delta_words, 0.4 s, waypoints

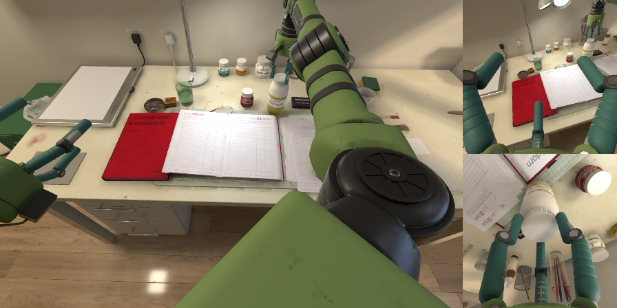R 180 434 671, 0 100 1, -99 0 17, 52. L -263 238 235, 25 7 97, 92 -33 -21, 102. Camera 606, 0 80 60, 100 0 0

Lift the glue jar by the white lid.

R down 4 near 3 cw 44 tipleft 1 close 10 L away 1
